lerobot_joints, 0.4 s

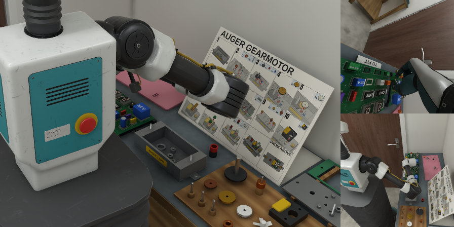R joints -18 54 123 58 -46 -57, 409 -328 96, 50 -19 -84, 35 94 0, 4, tips 16 33 124, 16 60 125, 6 44 70, -10 40 62, -22 40 56. Torso joints 447. Base. Camera -879 342 1039, 66 -48 -58, -56 -83 6
{"j1.pos": -18.2, "j2.pos": 53.7, "j3.pos": 123.2, "j4.pos": 57.8, "j5.pos": -45.7, "j6.pos": -57.3, "grip.pos": 4, "thumb_x.pos": 15.6, "thumb_y.pos": 33.0, "thumb_z.pos": 123.7, "index_x.pos": 15.8, "index_y.pos": 60.1, "index_z.pos": 125.3, "middle_x.pos": 6.2, "middle_y.pos": 43.9, "middle_z.pos": 69.7, "ring_x.pos": -9.7, "ring_y.pos": 40.5, "ring_z.pos": 62.2, "little_x.pos": -21.5, "little_y.pos": 40.1, "little_z.pos": 56.0, "t1.pos": 447.3, "forward.pos": 0.0, "left.pos": 0.0, "turn_left.pos": 0.0}

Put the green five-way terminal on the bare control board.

{"j1.pos": -10.6, "j2.pos": 51.6, "j3.pos": 112.7, "j4.pos": 85.3, "j5.pos": -59.8, "j6.pos": -96.5, "grip.pos": 1, "thumb_x.pos": 15.4, "thumb_y.pos": 35.0, "thumb_z.pos": 123.4, "index_x.pos": 16.0, "index_y.pos": 57.8, "index_z.pos": 124.6, "middle_x.pos": 6.1, "middle_y.pos": 43.6, "middle_z.pos": 70.2, "ring_x.pos": -9.7, "ring_y.pos": 40.4, "ring_z.pos": 62.2, "little_x.pos": -21.3, "little_y.pos": 39.7, "little_z.pos": 56.4, "t1.pos": 447.3, "forward.pos": 0.3, "left.pos": 0.1, "turn_left.pos": 0.0}
